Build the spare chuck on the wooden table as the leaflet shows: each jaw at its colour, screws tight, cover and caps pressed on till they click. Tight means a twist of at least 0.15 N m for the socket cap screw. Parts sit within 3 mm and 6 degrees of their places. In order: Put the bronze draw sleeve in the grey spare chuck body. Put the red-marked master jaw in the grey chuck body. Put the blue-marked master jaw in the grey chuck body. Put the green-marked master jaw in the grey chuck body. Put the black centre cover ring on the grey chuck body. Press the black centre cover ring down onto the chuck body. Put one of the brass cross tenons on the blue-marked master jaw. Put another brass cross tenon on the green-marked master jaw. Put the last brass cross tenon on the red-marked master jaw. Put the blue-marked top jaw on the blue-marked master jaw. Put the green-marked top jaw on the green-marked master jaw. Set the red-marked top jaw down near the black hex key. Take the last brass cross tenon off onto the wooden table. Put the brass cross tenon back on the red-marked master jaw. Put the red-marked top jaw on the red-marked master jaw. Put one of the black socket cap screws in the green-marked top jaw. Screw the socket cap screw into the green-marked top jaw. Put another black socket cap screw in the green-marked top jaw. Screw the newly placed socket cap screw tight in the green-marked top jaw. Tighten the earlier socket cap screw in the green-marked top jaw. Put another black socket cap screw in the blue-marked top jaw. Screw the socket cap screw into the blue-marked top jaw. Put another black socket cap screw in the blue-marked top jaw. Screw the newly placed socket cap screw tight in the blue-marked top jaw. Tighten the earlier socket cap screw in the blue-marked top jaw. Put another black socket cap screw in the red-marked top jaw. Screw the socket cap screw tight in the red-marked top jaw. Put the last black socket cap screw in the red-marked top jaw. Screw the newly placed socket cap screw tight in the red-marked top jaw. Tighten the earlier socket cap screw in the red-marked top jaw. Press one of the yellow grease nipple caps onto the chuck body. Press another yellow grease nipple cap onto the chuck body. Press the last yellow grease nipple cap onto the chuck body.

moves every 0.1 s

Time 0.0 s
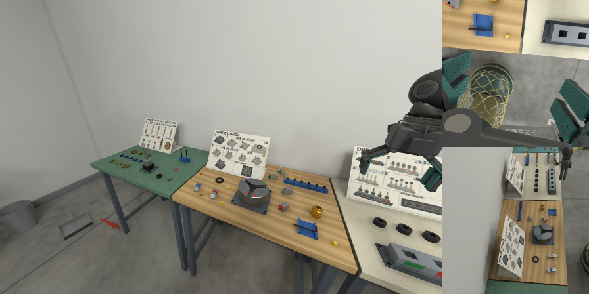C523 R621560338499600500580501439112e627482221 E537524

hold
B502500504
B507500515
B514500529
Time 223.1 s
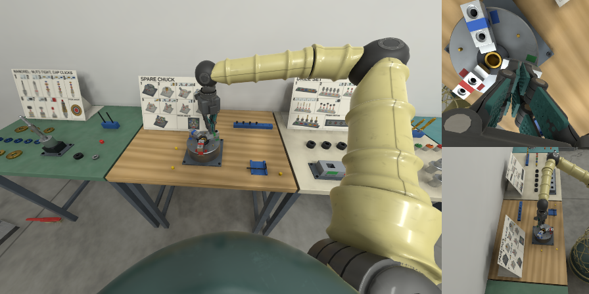C545 R489605391499600499589501545003e605532362 E485545

R500504499
R500504499
R500504499
R500504500e500506502
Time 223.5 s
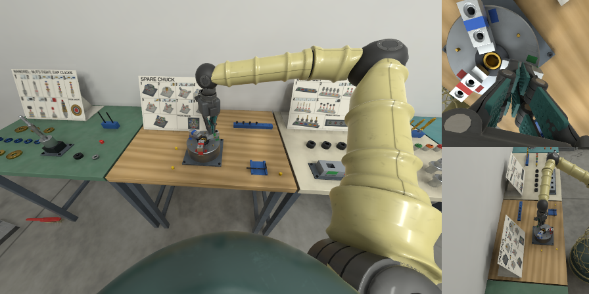C545 R489607390499600499589501545003e605532363 E485545

R499504500
R499505500
R500505499
R500504499
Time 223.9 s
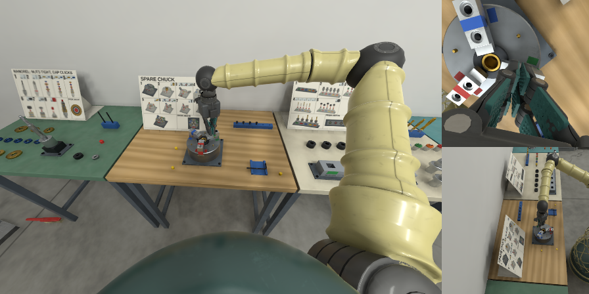C545 R489609390499600499589501545003e605534363 E485545

R500503500
hold
R500500500
hold
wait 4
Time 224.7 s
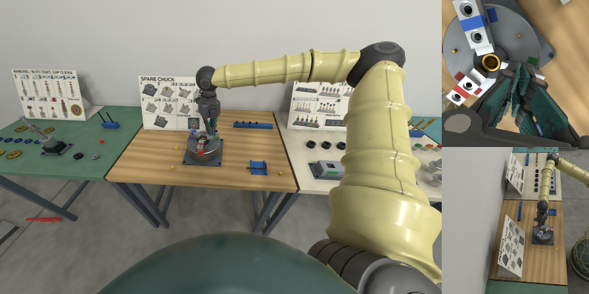C545 R489609390499600499589501545003e605534363 E485545

R500501500501517500500
R500501500501535499500e497491498
R500501500500541499500
R500501500500534500510e497492498
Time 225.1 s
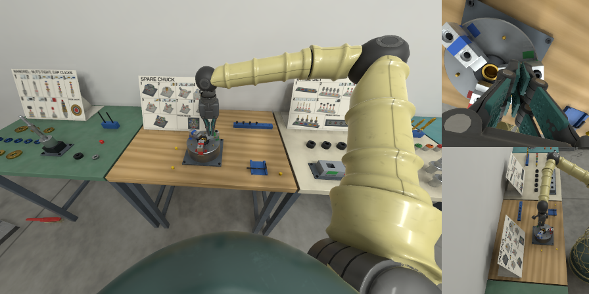C545 R489610390500600500600500499003e604530363 E485545

R500501500500502500505
R500501500500467500500e502510503
R500501500500451500500
R500500500500448500500e504512503
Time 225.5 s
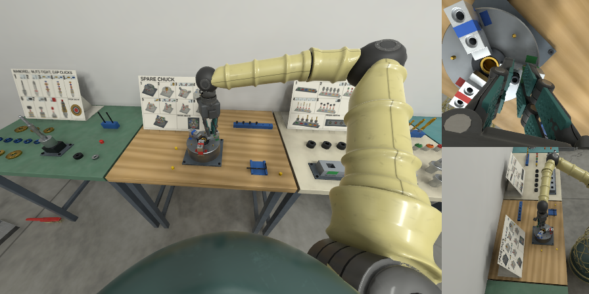C545 R490610390500600500590500544016e604533363 E485545

R499499499501448499500e502513504
R499500500501449499500
R500500500500479500487
R500499500500521500500e500497499
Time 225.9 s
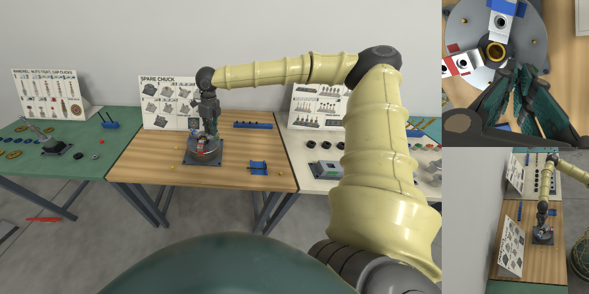C545 R490610390500600500562500579007e605536364 E485545

R500499499500546500500
R499499499500552500500e497488497
R499499499500552500500e497489497
R500499500500552500500e498489497
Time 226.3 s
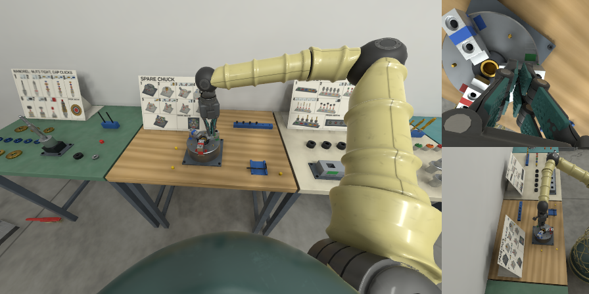C545 R489610390500600500599500513006e604532363 E485545

R500499500500533500510
R500499500500491500504
R500499500500459500500e503509502
R500500500500449500500e504515504
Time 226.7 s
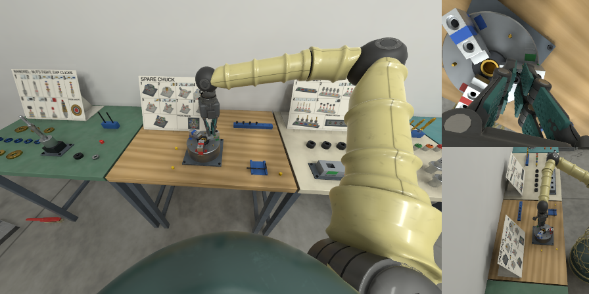C545 R490610390500600500594500534010e604532363 E485545

R500500500500448500500
R499500500500448500500e503511503
R499499499500458500490
R500500499500496500500e500503501
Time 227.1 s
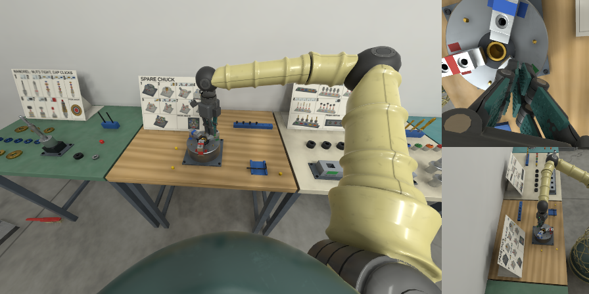C545 R490610390500600500556500583004e605536364 E485545

R499501500500533500500e498495499
R499501500500550500500e497489497
R499501500500553500500e497488497
R500501500500552500500e497489497
